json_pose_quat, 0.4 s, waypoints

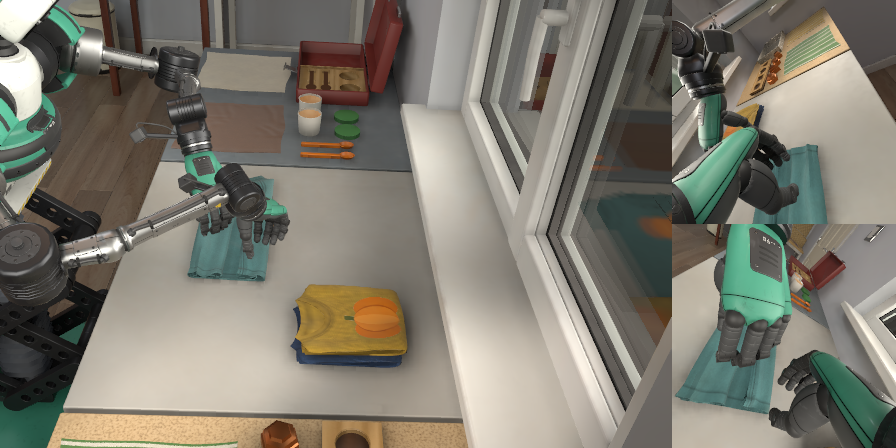R 560 -174 83, 0 0 -100, 32 95 0, 33, tips 15 22 125, 21 71 126, 4 71 125, -12 71 122, -28 73 109. L 453 -117 89, 0 0 -100, -45 89 0, 33, tips 15 -23 124, 21 -71 125, 4 -71 125, -13 -71 122, -28 -74 109. Base. Camera 649 -1189 870, 5 81 -58, 100 -2 6
{"right": {"position": [0.560, -0.174, 0.083], "rotation": [0.000, -0.161, -0.987, 0.001], "gripper": 0.033, "thumb": [0.015, 0.022, 0.125], "index": [0.021, 0.071, 0.126], "middle": [0.004, 0.071, 0.125], "ring": [-0.012, 0.071, 0.122], "little": [-0.028, 0.073, 0.109]}, "left": {"position": [0.453, -0.117, 0.089], "rotation": [0.002, -0.230, 0.973, -0.001], "gripper": 0.033, "thumb": [0.015, -0.023, 0.124], "index": [0.021, -0.071, 0.125], "middle": [0.004, -0.071, 0.125], "ring": [-0.013, -0.071, 0.122], "little": [-0.028, -0.074, 0.109]}, "base": [0.000, 0.000, 0.000]}

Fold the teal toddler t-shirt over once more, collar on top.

{"right": {"position": [0.561, -0.165, 0.055], "rotation": [0.001, -0.041, -0.999, -0.001], "thumb": [0.015, 0.023, 0.125]}, "left": {"position": [0.449, -0.167, 0.055], "rotation": [0.002, -0.094, 0.996, -0.002], "index": [0.021, -0.071, 0.126], "little": [-0.028, -0.073, 0.109]}}
